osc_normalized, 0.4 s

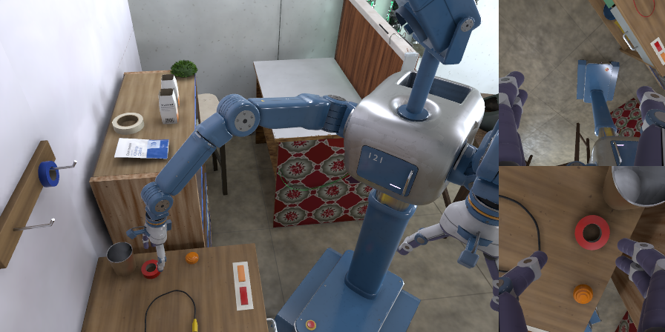R 665 -474 945, 18 -7 -98, -37 -93 0, 82, tips 0 -50 146, 12 49 147, -12 49 147. L 547 225 1380, 0 0 -100, 0 -100 0, 126, tips 0 75 145, 12 -74 147, -12 -74 147. Camera 1018 183 1901, -59 -47 -65, -62 78 0

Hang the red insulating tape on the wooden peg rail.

[0.046, -0.101, -0.034, -0.019, -0.024, -0.394, -0.30, 0.000, 0.000, 0.000, 0.000, 0.000, 0.000, 0.000, 0.000, 0.000, 0.000, 0.000, 0.000, 0.000, 0.000, 0.000, -1.00, 0.000, 0.000, 0.000, 0.000, 0.000, 0.000, 0.000, 0.000, 0.000]
